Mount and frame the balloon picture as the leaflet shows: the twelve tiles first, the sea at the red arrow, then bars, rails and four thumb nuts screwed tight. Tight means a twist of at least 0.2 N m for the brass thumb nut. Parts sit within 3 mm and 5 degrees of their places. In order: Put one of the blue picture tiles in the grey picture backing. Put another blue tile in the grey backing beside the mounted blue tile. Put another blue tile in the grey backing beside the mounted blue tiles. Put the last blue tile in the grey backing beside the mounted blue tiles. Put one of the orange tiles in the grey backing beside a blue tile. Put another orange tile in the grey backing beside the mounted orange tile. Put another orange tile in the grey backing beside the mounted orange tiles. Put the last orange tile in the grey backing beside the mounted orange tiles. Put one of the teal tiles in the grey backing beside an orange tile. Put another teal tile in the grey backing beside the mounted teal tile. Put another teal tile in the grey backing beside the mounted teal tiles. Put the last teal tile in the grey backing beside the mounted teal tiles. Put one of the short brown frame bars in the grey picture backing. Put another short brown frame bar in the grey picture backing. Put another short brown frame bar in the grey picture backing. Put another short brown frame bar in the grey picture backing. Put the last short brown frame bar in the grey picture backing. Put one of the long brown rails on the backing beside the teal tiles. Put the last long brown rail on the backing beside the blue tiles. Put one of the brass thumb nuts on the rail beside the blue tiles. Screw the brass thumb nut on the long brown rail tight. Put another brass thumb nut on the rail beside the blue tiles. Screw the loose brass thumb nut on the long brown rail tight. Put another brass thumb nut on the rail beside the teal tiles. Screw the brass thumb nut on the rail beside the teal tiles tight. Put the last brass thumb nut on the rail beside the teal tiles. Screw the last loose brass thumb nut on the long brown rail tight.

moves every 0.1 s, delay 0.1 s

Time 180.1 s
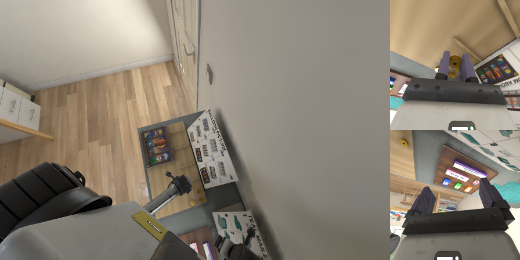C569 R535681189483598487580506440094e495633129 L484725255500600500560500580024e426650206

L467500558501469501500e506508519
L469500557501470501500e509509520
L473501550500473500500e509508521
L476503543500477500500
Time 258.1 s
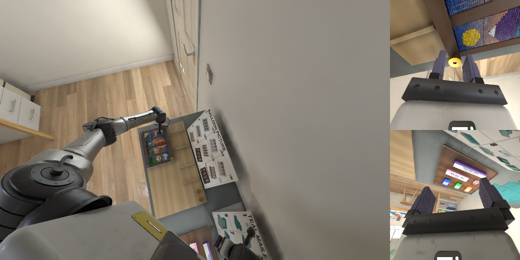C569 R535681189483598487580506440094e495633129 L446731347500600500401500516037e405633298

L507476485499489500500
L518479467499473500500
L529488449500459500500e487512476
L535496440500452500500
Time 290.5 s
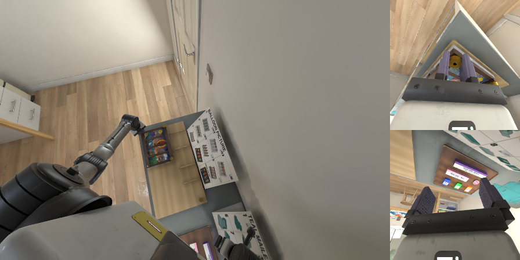C569 R535681189483598487580506440094e495633129 L408731334500600500582500557024e393644265

L500500500500559500500
L500500500500559500500
L500500500500559500500
L500500500500559500500
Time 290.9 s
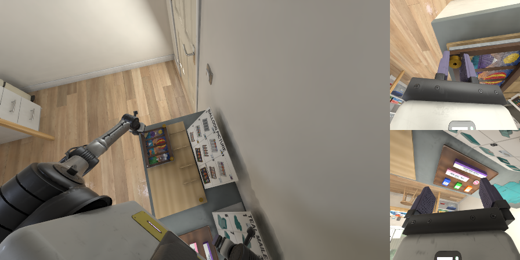C569 R535681189483598487580506440094e495633129 L408731334500600500597500477024e387638271

L500500500500560500500
L500500500500560500500
L500500500500559500500
L500500500500559500500
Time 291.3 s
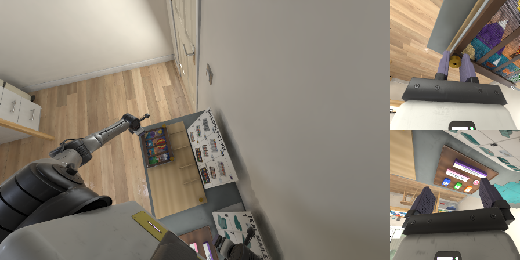C569 R535681189483598487580506440094e495633129 L408731334500600500547500412024e383633277

L500500500500559500500
L500500500500559500500
L500500500500559500500
L500500500500560500500
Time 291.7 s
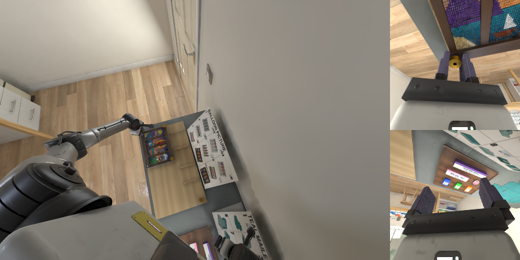C569 R535681189483598487580506440094e495633129 L408731334500600500466500406024e381628282

L500500500500560500500
L500500500500559500500
L500500500501556500500
L500500500500536500500
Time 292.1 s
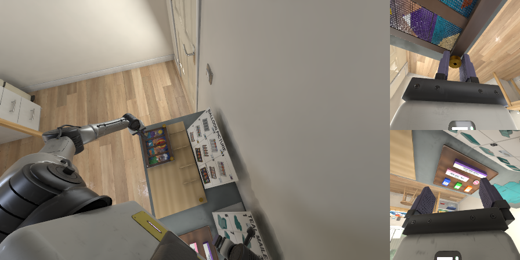C569 R535681189483598487580506440094e495633129 L408731334500600500407500463024e381624286

hold
L500500501500502500500
hold
L500500501500500500514
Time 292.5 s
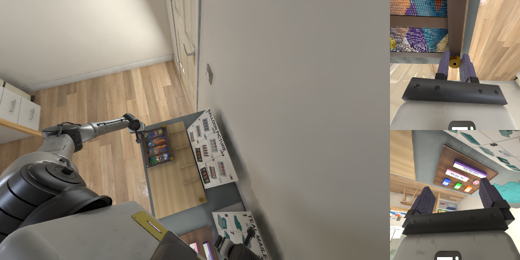C569 R535681188483598487580506440094e495633129 L408731334500600500401500485024e381624287

L500500500500500500509
hold
hold
hold
hold
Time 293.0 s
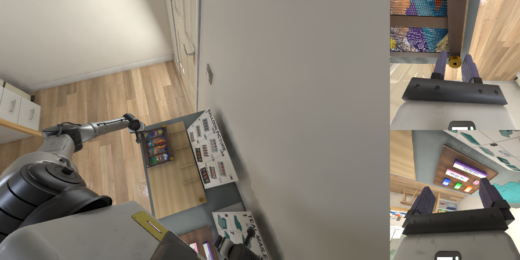C569 R535681188483598487580506440094e495633129 L408731334500600500401500485033e381624287

L500500500500496500500
L500500500500477500500
L500500500500455500500
L500501500500443500500
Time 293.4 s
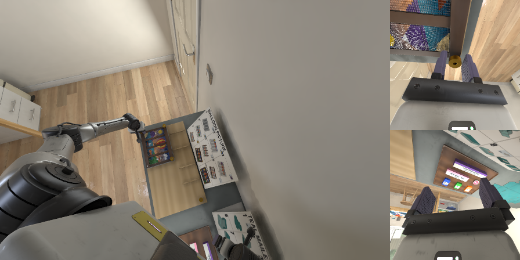C569 R535681189483598487580506440094e495633129 L408731334500600500407500464033e381625286

L500501500500441500500
L500500500500441500500
L500500500500440500500
L500500500500440500500
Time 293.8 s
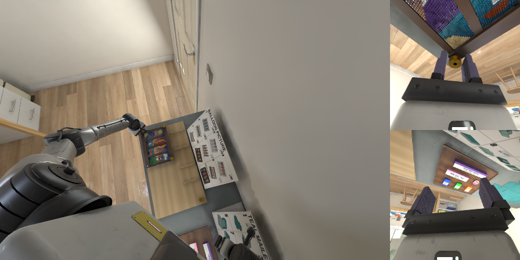C569 R535681188483598487580506440094e495633129 L408731334500600500464500407033e381629281

L500500499500441500500e504513485
L500500500500441501500
L500500499500441501500
L500500500500440500500
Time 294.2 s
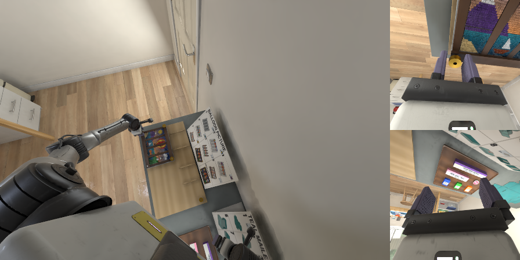C569 R535681188483598487580506440094e495633129 L408731334500600500546500411033e383634275

L500500500500440500500
L500500500500440500500
L501500500500441500500
L500500500500441500500
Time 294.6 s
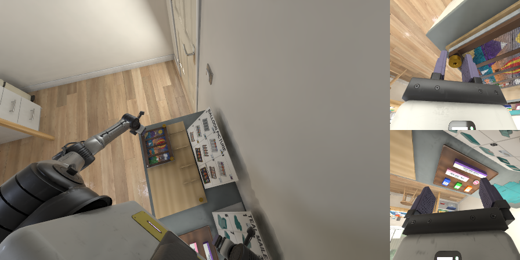C569 R535681189483598487580506440094e495633129 L408731334500600500597500476033e387639270

L500500500500441500500
L500500500500440500500
L500500500500441500500
L500500500500441501500
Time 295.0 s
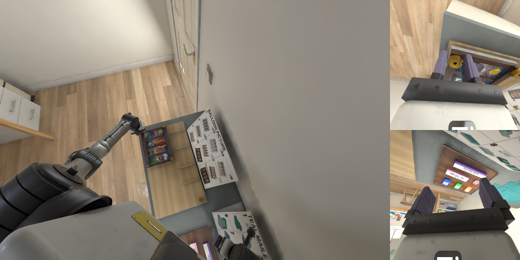C569 R535681188483598487580506440094e495633129 L408731334500600500582500557033e394645264

L501500501500441501500
L501500500500441500500
L500500500500441500500
L500500500500440501500
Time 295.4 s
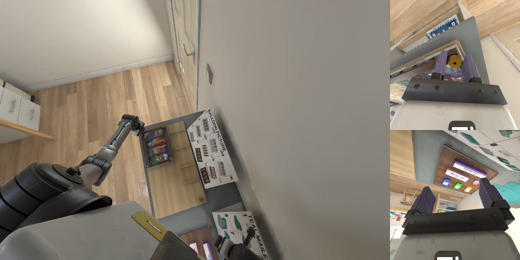C569 R535681189483598487580506440094e495633129 L408731334501600500512500599033e404650260

L500500500500440501500
L501500500500441500500
L500500500500445500500
L500501500500464501500
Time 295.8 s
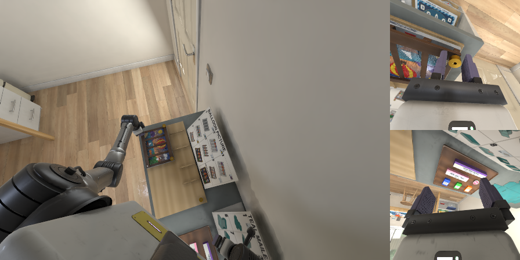C569 R535681188483598487580506440094e495633129 L408731334501600500434501575033e416654259

hold
hold
hold
L501499500500500500467
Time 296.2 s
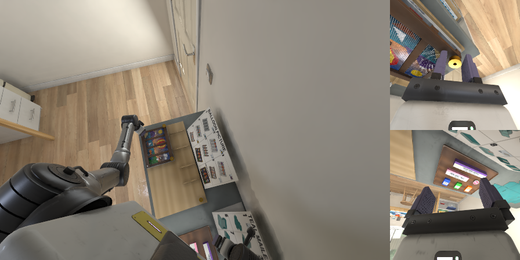C569 R535681189483598487580506440094e495633129 L408731334500600500419500559033e418655259

hold
L500500500
hold
hold
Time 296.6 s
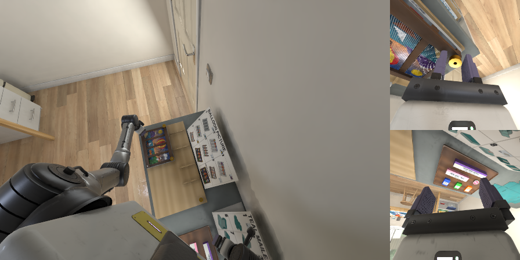C569 R535681188483598487580506440094e495633129 L408731334500600500419500559028e418655259

hold
L500500500500504500500
L500500500500524500500e485496500
L500500500500545500500
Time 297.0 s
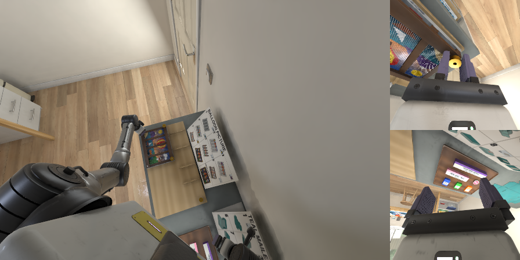C569 R535681189483598487580506440094e495633129 L408731334500600500422500563024e416654259

L500500500500557500500
L500500500500559500500
L500500500500560500500
L501500500500559500500
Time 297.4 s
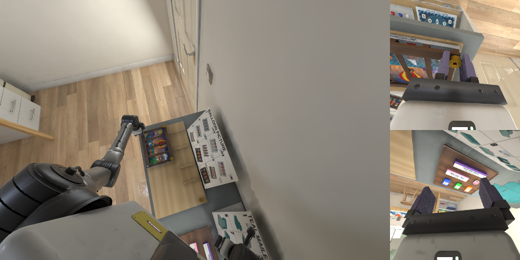C569 R535681188483598487580506440094e495633129 L408731334500600500490500599024e405651260

L501500500500560500500e472486509
L501500500500559500500
L500500500500559500500
L500500500500559500500
